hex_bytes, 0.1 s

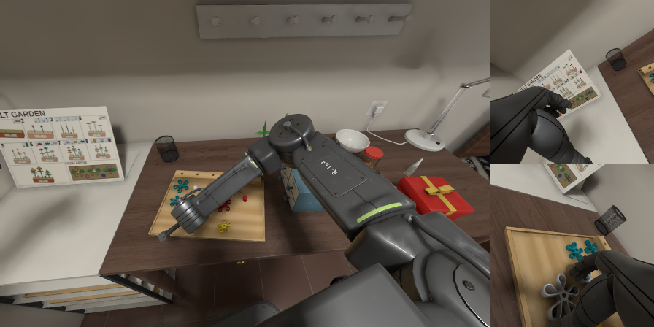R -190 559 281, 0 100 0, -54 0 84, 63, tips 13 1 105, 20 77 105, 6 77 105, -8 34 56, -18 33 50. L -457 241 179, 0 100 0, 36 0 -93, 81, tips 13 10 103, 18 -89 104, 3 -90 105, -11 -90 102, -24 -88 86. Base. Head -21 46. Camera 594, 0 72 70, 100 0 0

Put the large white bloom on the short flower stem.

7FA7FF820800800800371800800800800800800800800800800800800800800800800800800800800800000800800800800800800800800800800800800800800800800800800800800
